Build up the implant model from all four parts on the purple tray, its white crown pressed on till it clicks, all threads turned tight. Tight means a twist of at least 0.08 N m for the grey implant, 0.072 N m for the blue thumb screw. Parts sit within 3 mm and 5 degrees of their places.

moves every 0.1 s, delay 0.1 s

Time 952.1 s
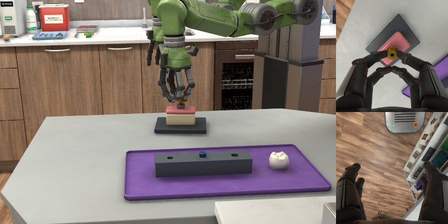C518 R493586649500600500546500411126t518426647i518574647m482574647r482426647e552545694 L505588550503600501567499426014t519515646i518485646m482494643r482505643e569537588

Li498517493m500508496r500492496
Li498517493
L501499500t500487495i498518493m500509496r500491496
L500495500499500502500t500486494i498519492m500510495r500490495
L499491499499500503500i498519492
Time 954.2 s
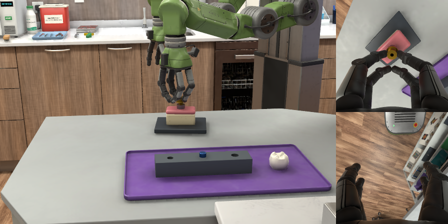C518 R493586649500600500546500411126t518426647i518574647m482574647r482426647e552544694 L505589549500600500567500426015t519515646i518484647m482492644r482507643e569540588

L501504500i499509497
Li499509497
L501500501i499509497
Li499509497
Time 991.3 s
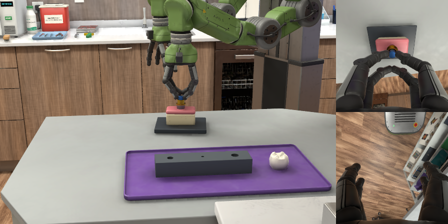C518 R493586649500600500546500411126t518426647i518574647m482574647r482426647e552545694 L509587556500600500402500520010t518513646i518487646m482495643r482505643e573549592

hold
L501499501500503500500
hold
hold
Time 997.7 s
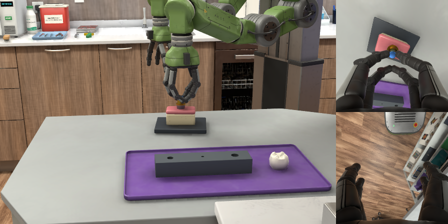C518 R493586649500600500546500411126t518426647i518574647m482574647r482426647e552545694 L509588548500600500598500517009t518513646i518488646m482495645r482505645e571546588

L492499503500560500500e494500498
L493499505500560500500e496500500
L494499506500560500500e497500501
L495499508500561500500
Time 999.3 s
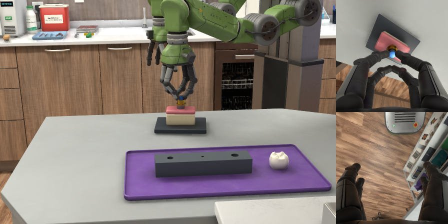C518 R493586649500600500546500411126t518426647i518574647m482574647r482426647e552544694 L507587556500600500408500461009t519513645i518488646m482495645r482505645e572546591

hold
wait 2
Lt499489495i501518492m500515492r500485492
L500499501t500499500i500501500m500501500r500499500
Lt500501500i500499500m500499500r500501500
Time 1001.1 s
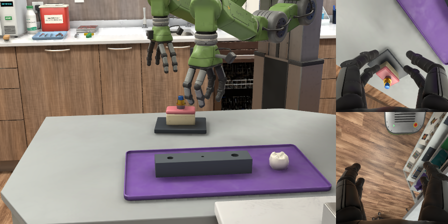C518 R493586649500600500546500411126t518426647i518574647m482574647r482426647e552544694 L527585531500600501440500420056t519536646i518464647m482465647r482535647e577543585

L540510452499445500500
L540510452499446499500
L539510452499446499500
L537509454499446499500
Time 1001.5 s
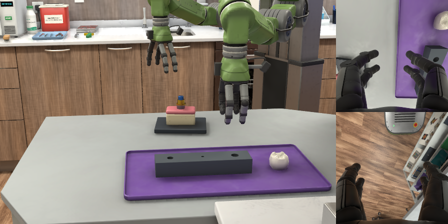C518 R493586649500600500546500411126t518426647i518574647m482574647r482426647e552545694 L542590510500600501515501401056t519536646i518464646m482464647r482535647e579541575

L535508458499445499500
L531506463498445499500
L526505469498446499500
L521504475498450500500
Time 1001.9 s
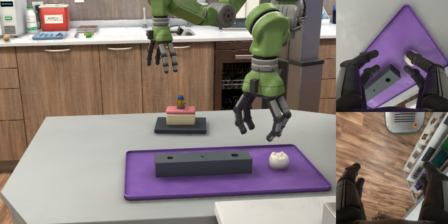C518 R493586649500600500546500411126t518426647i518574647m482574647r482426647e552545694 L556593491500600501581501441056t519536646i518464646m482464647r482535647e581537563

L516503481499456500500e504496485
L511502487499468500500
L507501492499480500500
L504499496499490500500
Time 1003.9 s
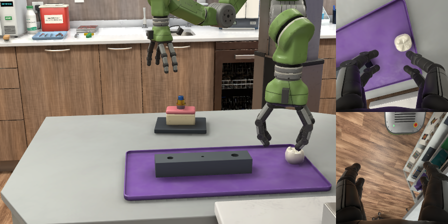C518 R493586649500600500546500411126t518426647i518574647m482574647r482426647e552545694 L566596483500600500591500459056t519536646i518464646m482464647r482535647e584537558

L517501512500555500500
L516503512500553500500
L512508509500543500500
L507513505500530500500
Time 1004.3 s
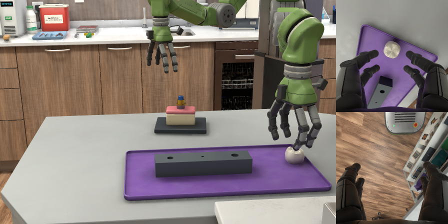C518 R493586649500600500546500411126t518426647i518574647m482574647r482426647e552545694 L573596487500600500535500406056t519536646i518464646m482464647r482535647e587543562

L503514502500516499500
L501513502
L500511501
L500509501
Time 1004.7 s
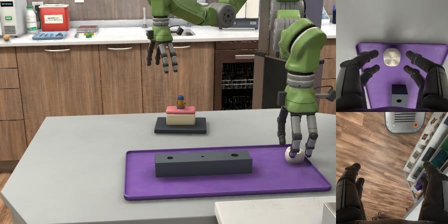C518 R493586649500600500546500411126t518426647i518574647m482574647r482426647e552545694 L575602488500600500507500400056t519536646i518464646m482464647r482535647e588547563

L500507501
L500505502
L500504502
hold
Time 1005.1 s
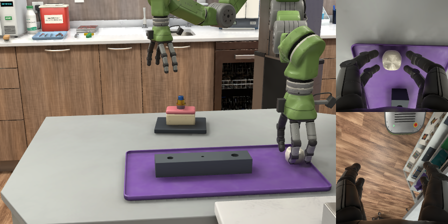C518 R493586649500600500546500411126t518426647i518574647m482574647r482426647e552545694 L575606488500600500507500400056t519536646i518464646m482464647r482535647e588548563

L501500501
L501499501
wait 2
Lt500495500i500505500m500505500r500494500
Lt500489500i500511500m500511500r500489500
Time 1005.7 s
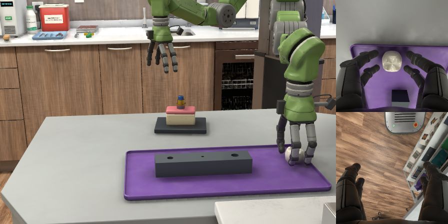C518 R493586649500600500546500411126t518426647i518574647m482574647r482426647e552545694 L575606488500600500508500400056t519536646i518464646m482465647r482535647e588548563

Lt500488500i500512500m500512500r500488500
Li500508500m500508500r500493500
Lt500493498i500510497m500511497r500489497
Lt500485495i500523492m500523492r500477492
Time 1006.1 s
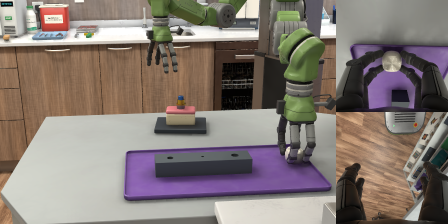C518 R493586649500600500546500411126t518426647i518574647m482574647r482426647e552545694 L575606488500600500508500400033t519524646i518475647m482476646r482524647e588548563

Lt500482493i500527489m500525490r500474489
Li500524491m500522492r500477491
L500496501t499484495i500522492m500519493r500479492
L500491501t499486495i500521492m500518493r500480492
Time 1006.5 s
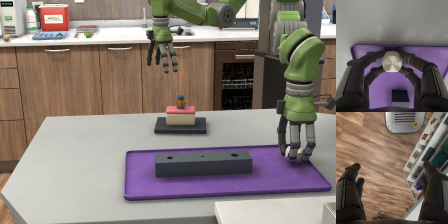C518 R493586649500600500546500411126t518426647i518574647m482574647r482426647e552545694 L575606488500600500508500400028t519522646i518478645m482480645r482520645e588548563

L500484502i500520493m500517494r500481493
L499478503t500487495i500519493m500516494r500482493
L495469505i500519494r500483494
L489460511i500518494
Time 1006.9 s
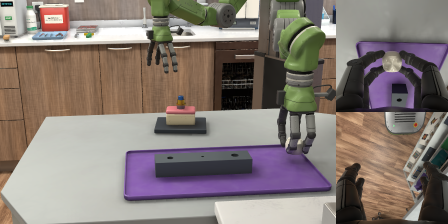C518 R493586649500600500546500411126t518426647i518574647m482574647r482426647e552545694 L574599488500600500508500400028t519522646i518478646m482480645r482520645e588546564

L477461520500501500500t499486495i500521492m500518493r500481493
L463472532t499484494i500524491m500521492r500478491
L452483540501502500500t499482493i500526489m500523490r500476490
L448490544
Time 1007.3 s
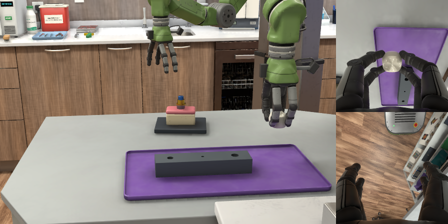C518 R493586649500600500546500411126t518426647i518574647m482574647r482426647e552545694 L563586498500600499507499400028t519522646i518478646m482480645r482520645e585540569

L447493544501503501500i500525490m500522491
L447494544502503501500t499483493r500477490
L447494544502503501500
L447494545501503500500
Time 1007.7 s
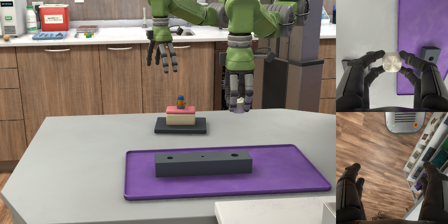C518 R493586649500600500546500411126t518426647i518574647m482574647r482426647e552545694 L541583516500600499503499400028t519522646i518478646m482480645r482520645e581538580

L448494544501503500500r500478491
L448494543
L452496540501502501500
L456498537501503501500
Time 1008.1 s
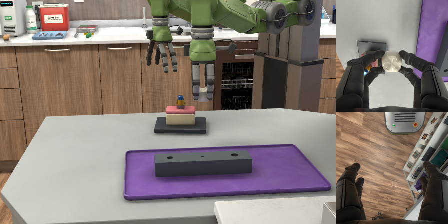C518 R493586649500600500546500411126t518426647i518574647m482574647r482426647e552545694 L520581534501600499499499400027t519521646i518478646m482480645r482520645e576536585

L462499532501503501500
L468500527501503501500
L474500523
L479501519500502501500t499485495i500522492m500519493r500480493
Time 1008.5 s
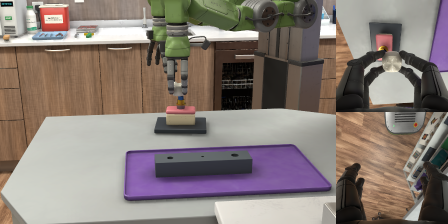C518 R493586649500600500546500411126t518426647i518574647m482574647r482426647e552545694 L505580547501600500495500400027t519521646i518478646m482480645r482520645e569535587

L484500514t499487495i500520493m500516494r500483494
L490500509t500489496i500517494m500513495r500486495
L495499506
L498499503m500514495r500485495
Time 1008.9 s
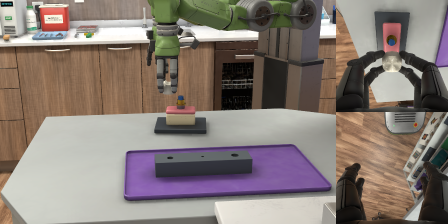C518 R493586649500600500546500411126t518426647i518574647m482574647r482426647e552545694 L499581552500600500494500400028t519522646i518478646m482480645r482520646e566534588

hold
hold
Le495515497
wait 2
L502499500
Le495515497
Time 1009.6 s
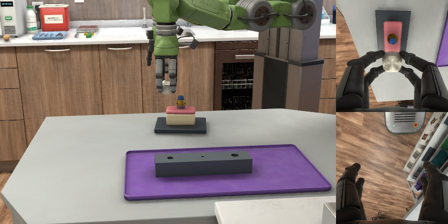C518 R493586649500600500546500411126t518426647i518574647m482574647r482426647e552545694 L499581553500600500494500400028t519522646i518478646m482480645r482520646e565534588

Le495515497
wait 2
L505500500
L510500500500501500500
L516500500
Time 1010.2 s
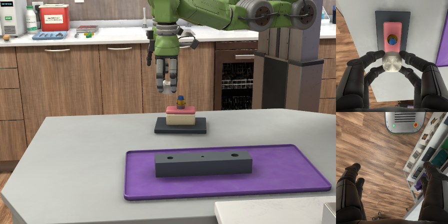C518 R493586649500600500546500411126t518426647i518574647m482574647r482426647e552545694 L499581552500600500494500400028t519522646i518478646m482480645r482520646e566534588

L519500500
L518504500
L515507500t499488496i501518494m501514495r501484494
L509509500
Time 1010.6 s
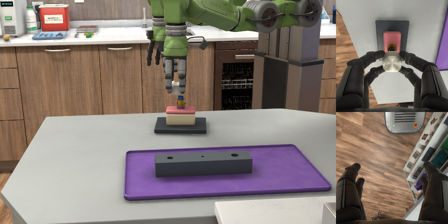C518 R493586649500600500546500411126t518426647i518574647m482574647r482426647e552545694 L506581552499600500493500400028t519522646i518478646m482480645r482520646e571536590

L503507500
L500504501
hold
hold
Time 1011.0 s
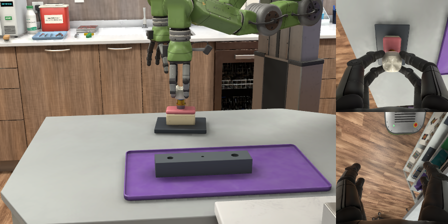C518 R493586649500600500546500411126t518426647i518574647m482574647r482426647e552545694 L508585552500600500493500400028t519522646i518478646m482480645r482520646e573538591

hold
L501500500
L501502500
L501504500
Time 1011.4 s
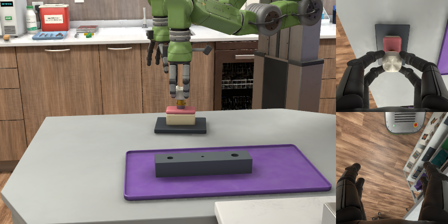C518 R493586649500600500546500411126t518426647i518574647m482574647r482426647e552545694 L508585552500600500493500400028t519522646i518478646m482480645r482520646e573538591

L501504501
L501504501
L501499501t499485495i501522492m501518494r501480493
Li501522492m501518494r501480493
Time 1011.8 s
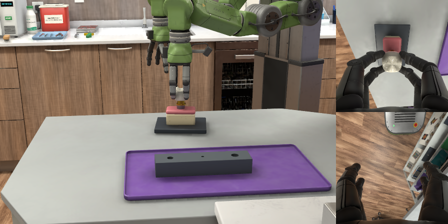C518 R493586649500600500546500411126t518426647i518574647m482574647r482426647e552545694 L508586552500600500493500400028t519522646i518478646m482480645r482520645e573539591

Li501522492m501518494r501480493
Li501522492m501518493r501481492
Li501522492m501519493r501481492
hold
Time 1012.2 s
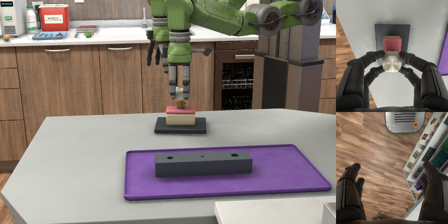C518 R493586649500600500546500411126t518426647i518574647m482574647r482426647e552545694 L508586552500600500493500400028t519522646i518478646m482480645r482520645e573538591

L501500500t499489496i501517494m501514495r501486495
Li501517494m501513495r501486495
L501501500i501517495m501513496r501486495
Li501517494m501514495r501486495
Lt500488496i501519494m501516495r501484494
Lt500486495i501521492m501518494r501481493
Lt500484494i501524491m501521492r501479492
L501499501i501525490m501522492r501478491
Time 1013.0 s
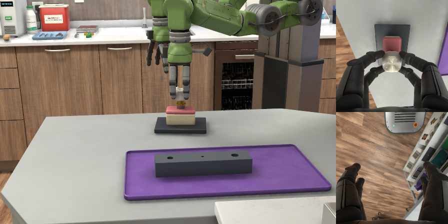C518 R493586649500600500546500411126t518426647i518574647m482574647r482426647e552545694 L508586552500600500493500400028t519521646i518478646m482480646r482520645e573539591

Li501525490m501521492r501478491
Lt499485494i501522491m501518493r501481492
L502498500t499489496i501516494m501512496r501487495
Li501516494m501512496r501487495
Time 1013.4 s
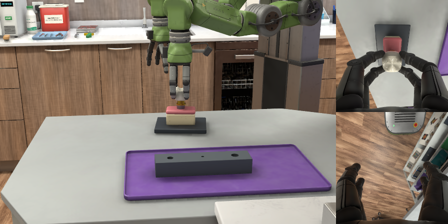C518 R493586649500600500546500411126t518426647i518574647m482574647r482426647e552545694 L508586552500600500493500400028t519521646i518478646m482480645r482520645e573538591

Li501517494m501513496r501486495
L501501501i501517494m501514496r501485495
L501502501i501518494m501514495r501485495
L501502501i501518494m501514495r501485495
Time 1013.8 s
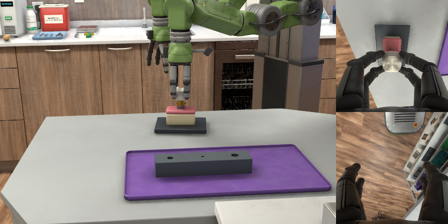C518 R493586649500600500546500411126t518426647i518574647m482574647r482426647e552545694 L508586552500600500493500400028t519522646i518478646m482480646r482520646e573538591

L501501500i501517494m501514495r501485495
L500501500i501517494m501514495r501485495
L500501500i501517494m501514495r501485495
L501501501i501517494m501514495r501485495
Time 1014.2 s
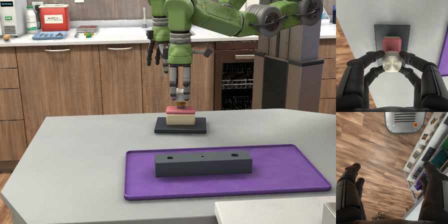C518 R493586649500600500546500411126t518426647i518574647m482574647r482426647e552545694 L508587552500600500493500400028t519522646i518478646m482480646r482520646e573539591

L501501501i501517494m502514495r502485495
L501502501i502517494m502514495r502485495
Li502517494m502514495r502485495
L501501501i502517494m502514495r502485495
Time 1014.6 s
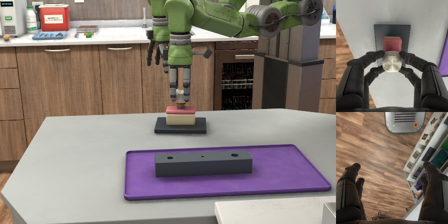C518 R493586649500600500546500411126t518426647i518574647m482574647r482426647e552545694 L508587552500600500493500400028t519522646i518478646m482480646r482520646e573539591

L501501500i502517494m502514495r502485495
L501502500i502517494m502514495r502485495
L501502501i502517494m502514495r502485495
L501501501i502517494m502514495r502485495
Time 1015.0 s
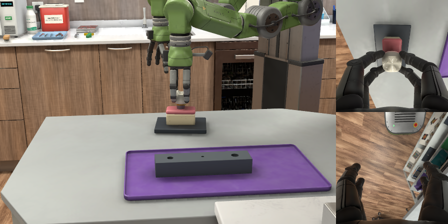C518 R493586649500600500546500411126t518426647i518574647m482574647r482426647e552545694 L508588552500600500493500400028t519522646i518478646m482480646r482520646e573540591

L501501501i502517494m502514495r502485495
L501502500i502517494m502514495r502485495
Lt499487495i502520493m502517494r502482493
L501502500t499485494i502523492m502519493r502480492
Lt499483493i502525490m502522491r502477490
Li502525490m502522491r502478491
L501501501501500499500i502525490m502522491r502478491
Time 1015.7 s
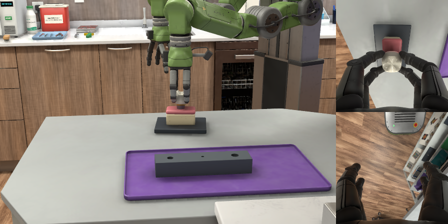C518 R493586649500600500546500411126t518426647i518574647m482574647r482426647e552545694 L508588552500600500493500400027t519521645i518478646m482480645r482519645e573540591

L501499500500500500500i502526490m502522492r502479492
Li502525490m502522492r502479492
Li502526490m502522492r502479492
Li502526490m502522491r502479491
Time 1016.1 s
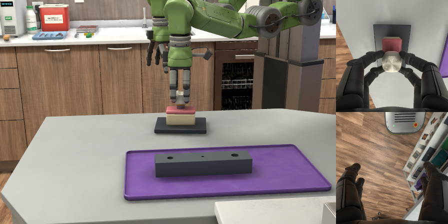C518 R493586649500600500546500411126t518426647i518574647m482574647r482426647e552545694 L508588552500600500493500400027t519521645i518478646m482480646r482519645e573540591

Li502525490m502522491r502478491
L501500500t499486495i502522492m502518493r502482493
L501501500t499484493i502525490m502521491r502479491
L501503500t499483494i502526490m502522491r502478491
L501504501t499480492i502530487m502526489r502474489
L501506501t499478490i502533484m502529486r502471486
Lt499475489i502536482m502532484r502468484
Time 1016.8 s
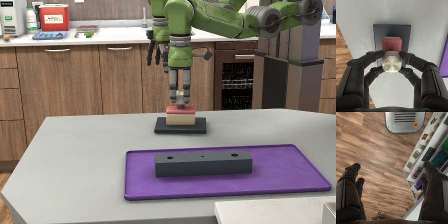C518 R493586649500600500546500411126t518426647i518574647m482574647r482426647e552545694 L508589552500600500493500400027t519521645i518478645m482480645r482519645e573540591

Li502536482m502532484r502468484
L501502500t499476489i502536483m502532485r502469484
L501499500i502535483m502532484r502469484
L501497500i502535483m502532484r502469484
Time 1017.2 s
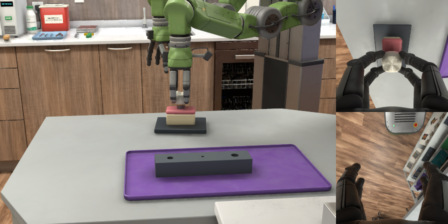C518 R493586649500600500546500411126t518426647i518574647m482574647r482426647e552545694 L508589552500600500493500400027t519521645i518478645m482481645r482518645e573540591

L501496500t499478491i502532486m502528487r502472487
Lt499482493i502527489m502523490r502477490
L501496500t499479491i502531486m502527488r502474488
Lt499477489i502535483m502530485r502470485
L501496500t499475489i502536482m502532484r502469484
L501499501i502536482m502532484r502469484
Li502536482m502532484r502469484
Lt499476489i502536483m502532484r502469484
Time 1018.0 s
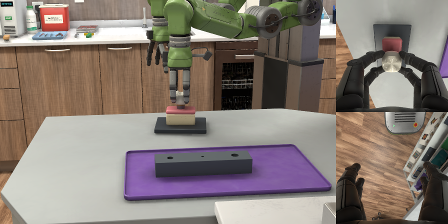C518 R493586649500600500546500411126t518426647i518574647m482574647r482426647e552545694 L508589552500600500493500400027t519521645i518478645m482481645r482518645e573540591

Li502536482m502532484r502469484
Li502536482m502532484r502469484
Li502536482m502532484r502469484
Li502536482m502532484r502469484
Li502536482m502532484r502469484
Lt499477489i502535483m502530485r502470485
L501498500t499488496i501518494m501516494r501485494
L501496500t500501500i500501500m500501500r500499500
Li500499500m500499500r500501500
L501496500500499500500t500501500i500499500m500499500r500501500
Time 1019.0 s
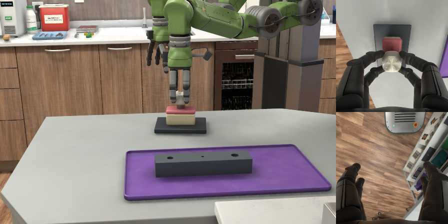C518 R493586649500600500546500411126t518426647i518574647m482574647r482426647e552545694 L508589552500600500493500400029t519522646i518477646m482479646r482520646e573540591

L501493500t500501499i500499499m500499499r500501499
L501488501500500500500t500503499i500498499m500498499r500502499
L501479500500501500500t500510500i500492500m500490500r500512500
L501469499t499515501i500486501m500484501r500517501
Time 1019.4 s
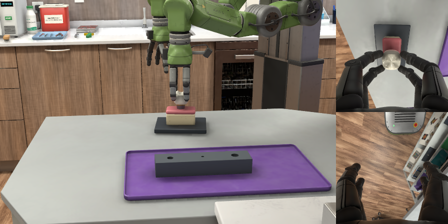C518 R493586649500600500546500411126t518426647i518574647m482574647r482426647e552545694 L508586552500600500493500400034t519524645i518474646m482477645r482522645e573538591

L499464491t499515501i500485501m500483501r500518501
L497464480
L497469474
L497476475
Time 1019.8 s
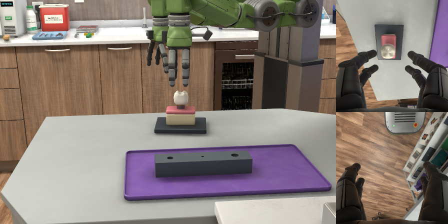C518 R493586649500600500546500411126t518426647i518574647m482574647r482426647e552545694 L507572548500600500493500400066t518541646i518459647m482459647r482540646e569534587

L498483481
L500488488m500499500
L501493495
hold
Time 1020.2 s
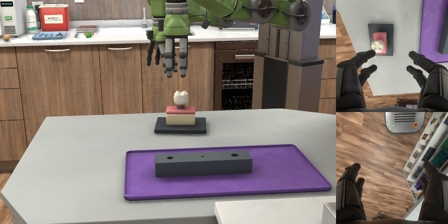C518 R493586649500600500546500411126t518426647i518574647m482574647r482426647e552545694 L506565539500600501493501400069t518542646i518458647m482458647r482542646e565527582

hold
hold
hold
hold
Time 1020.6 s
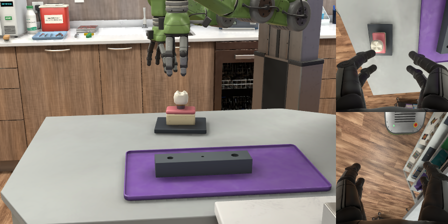C518 R493586649500600500546500411126t518426647i518574647m482574647r482426647e552545694 L506564539500600500493500400069t518542646i518458647m482457647r482542646e564527581

hold
hold
hold
hold
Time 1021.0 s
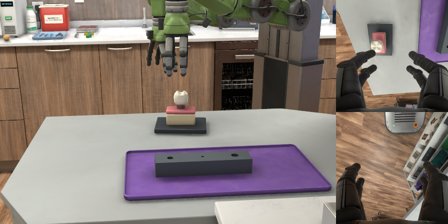C518 R493586649500600500546500411126t518426647i518574647m482574647r482426647e552545694 L506564539500600500493500400069t518542646i518458647m482457647r482542646e564527581

hold
hold
hold
hold
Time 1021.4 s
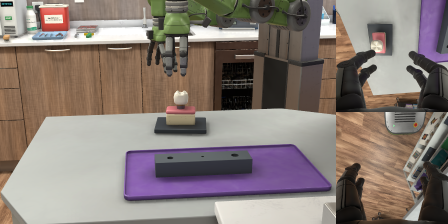C518 R493586649500600500546500411126t518426647i518574647m482574647r482426647e552545694 L506564539500600500493500400069t518542646i518458647m482457647r482542646e564527581

done
